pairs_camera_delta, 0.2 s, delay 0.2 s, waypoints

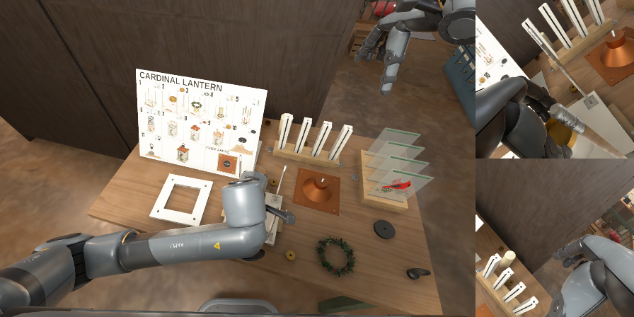R 276 -178 444, 0 60 80, 2 -80 60, 96, tips 17 -13 122, 29 106 123, 6 107 125, -18 107 121. L 48 114 603, -1 61 79, -22 77 -59, 45, tips 17 -16 123, 26 -76 125, 6 -77 125, -14 -42 56. Base. Head 1 53. Camera 1497, 0 -60 -80

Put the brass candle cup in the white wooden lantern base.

R: position x=+1 y=+0 z=+1 | L: position x=-1 y=+32 z=+41 rotation rx=+0.2 ry=+0.0 rz=-0.2 grip=-14 thumb thumb_x=+1 thumb_y=-13 thumb_z=-2 index index_x=-1 index_y=+6 index_z=-1 middle middle_x=+0 middle_y=+6 middle_z=-1 ring ring_x=+0 ring_y=+1 ring_z=+1 | base forward=+0 left=+0 turn_left=+0.0
